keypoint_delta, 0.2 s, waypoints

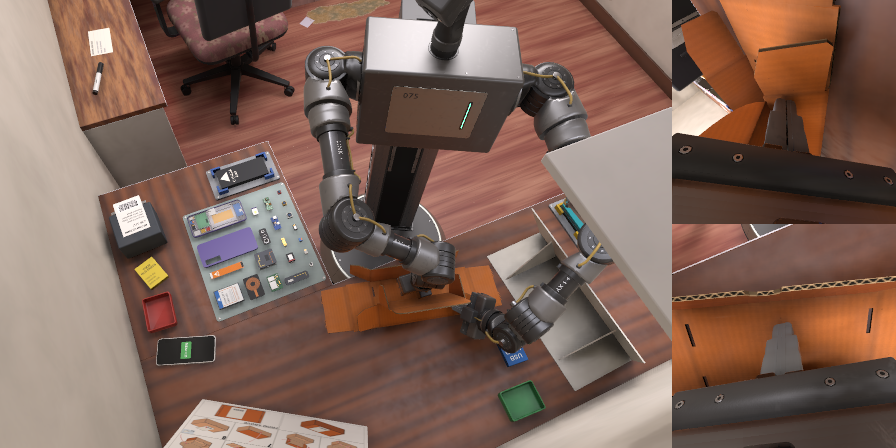R 255 1338 495, -3 98 20, 95 -3 30, 0. L 354 1312 440, -51 63 58, -24 54 -81, 0. Base. Camera 1352, 3 89 46, 100 -3 0

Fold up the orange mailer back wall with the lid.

R496507526510505448508506454 L498516512499503496501497504 B500500500
